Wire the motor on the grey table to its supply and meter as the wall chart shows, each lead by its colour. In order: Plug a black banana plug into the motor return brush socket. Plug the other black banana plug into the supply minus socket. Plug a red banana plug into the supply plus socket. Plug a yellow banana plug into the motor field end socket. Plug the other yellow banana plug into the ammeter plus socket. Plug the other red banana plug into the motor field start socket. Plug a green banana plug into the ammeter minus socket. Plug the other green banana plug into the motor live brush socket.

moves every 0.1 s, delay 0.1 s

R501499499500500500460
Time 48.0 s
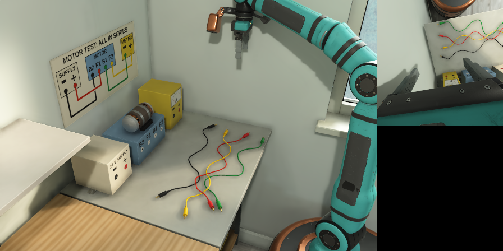C531 R553619585500600500466500406110

R499501499500500501460
R497506499501500502460
R494513500502502505460
R491520501504504509466
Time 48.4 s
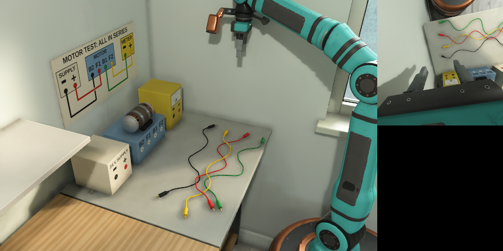C531 R551622585498600501466500406043

R487525502506508513500
R485528503507511515500
R485529503508513515500
R486529504508515515500
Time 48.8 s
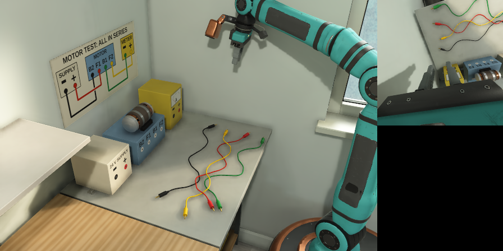C531 R546632586482598509454500411030

R487527504509517514500
R488526504509518513500
R488525504509518511500
R489525505509519510500
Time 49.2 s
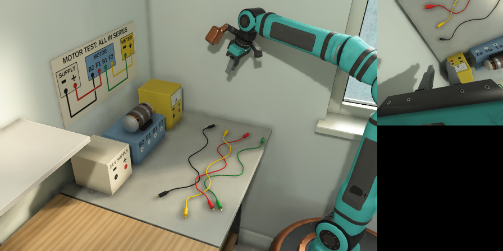C531 R541642588470592525436500423030

R490524505509519509500
R491523504509520508500
R492522504509520507500
R492522504508520506500
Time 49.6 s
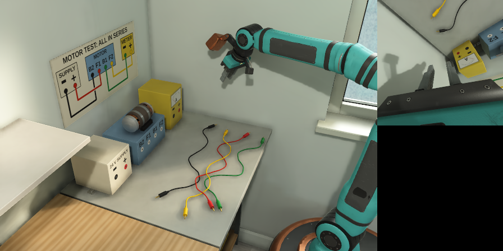C531 R538651590470586542419500441030

R493521504508520505500
R493521504508520504500
R494520504508521503500
R495520504508521503500
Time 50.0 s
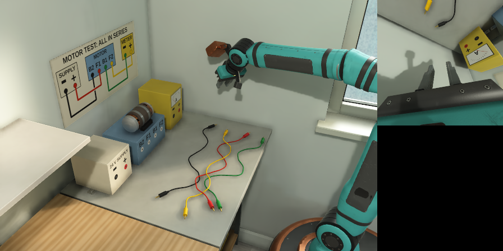C531 R535659592478579557407500464030

R495520503508522502500
R495520503507522501500
R496519503506522501500
R496518503506522501500
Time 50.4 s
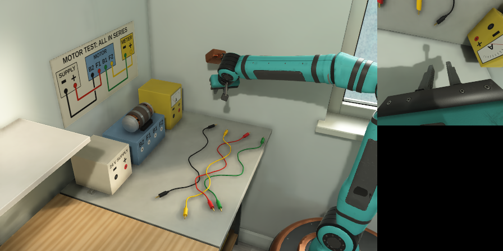C531 R533667593494574567400500490030

R497519502506522500500
R497519502506522499500
R497519501505522499500
R497518501504522499500
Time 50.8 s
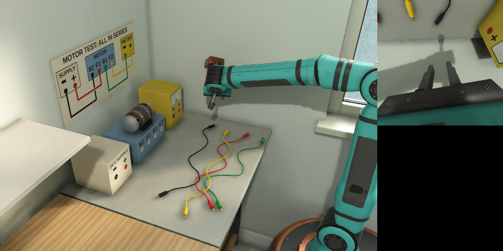C531 R531674594513568572402500518030

R497517500504522499500
R498518500504522498500
R498518499503523498500
R498518499502523498500
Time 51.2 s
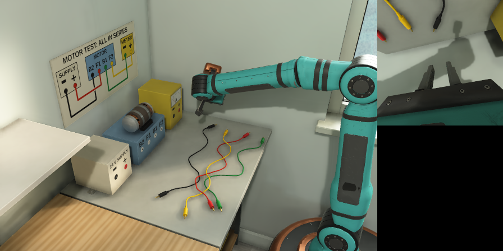C531 R530681595534565568410500545030

R497517499502523499500
R498517499502523498500
R497517498502522498500
R497517498501522498500
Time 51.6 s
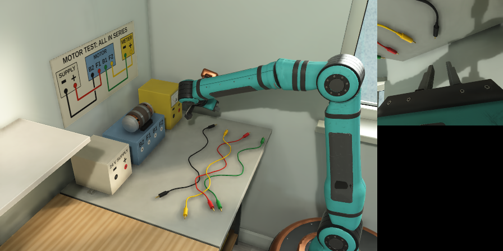C531 R529688594553562557427500568030

R497515498500519499500
R497513498500516500500
R498510499500510500500
R499506499
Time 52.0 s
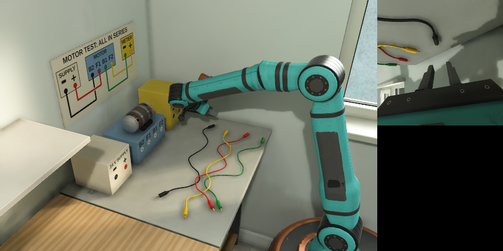C531 R528694594564562545443500582030

R500501499
hold
R500499499
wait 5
R501498498
hold
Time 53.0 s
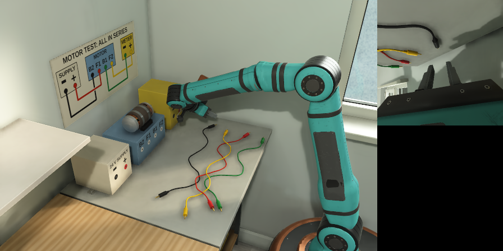C531 R527694594565562545443500582030

hold
R501498499
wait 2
R500503500
R500509500500500501500
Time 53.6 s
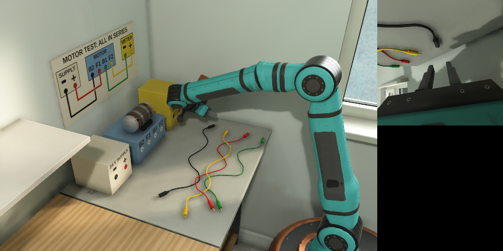C531 R528694594565562545443500582030

R499520500499501502500
R499527500498502503500
R499529500498501503500
R500524500
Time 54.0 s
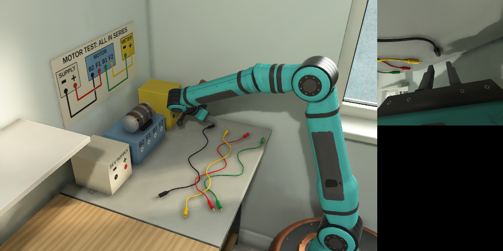C531 R527703594564564543445500583030

R501517500
R501512499
R501507499
hold
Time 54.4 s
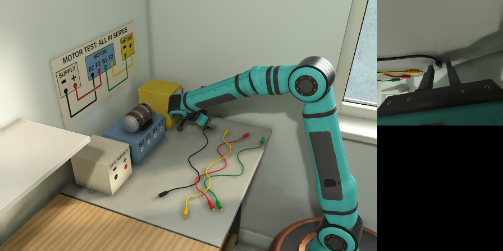C531 R527709594563565543444500583030

hold
R500499499500500500470
hold
hold
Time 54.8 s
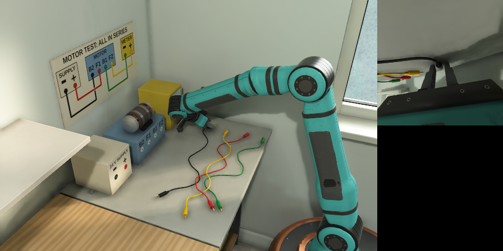C531 R527709594563565543444500583012

hold
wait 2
R501494500
R500488500500499500500
R499480499500494500500
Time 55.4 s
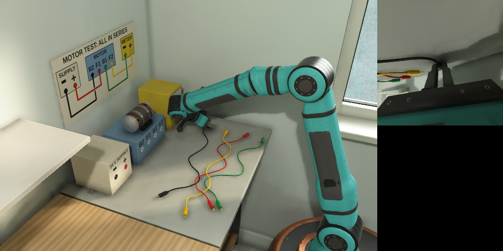C531 R527708594563565543444500583012

R496476496500488500500
R492474492500482501500
R488475487500479501500
R484478484501478500500
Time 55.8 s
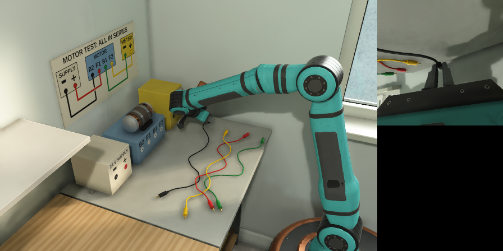C531 R524699592554565554429500571012

R482482480501478500500
R480487478500478500500
R480490477500477500500
R479492476500477501500
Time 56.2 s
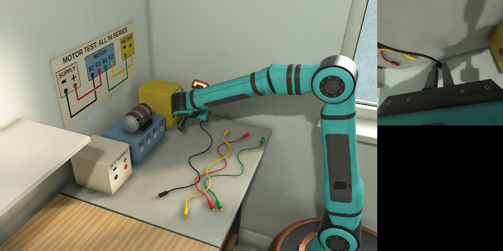C531 R517694585537565567412500548012

R478494475500477501500
R478495475500478501500
R478496475500478500500
R478497475500478500500
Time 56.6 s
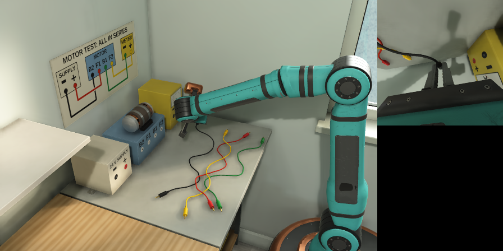C531 R509692576517564575402500522012

R478497474499477500500
R478497474499477501500
R478497473499477501500
R478497473500478501500
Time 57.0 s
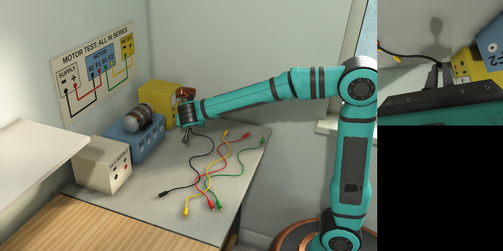C531 R501692567495565576400500493012

R478497473500478500500
R478498473500478500500
R478497473500477501500
R478497472499477501500
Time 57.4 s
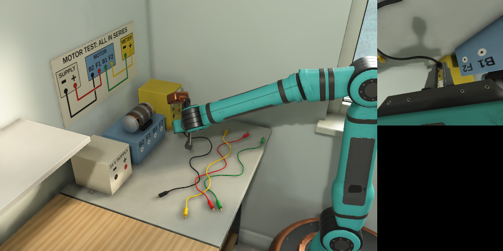C531 R492691557475565572406501466012

R479497472499477500500
R479497472499478500500
R479497472500478501500
R479497472500478501500
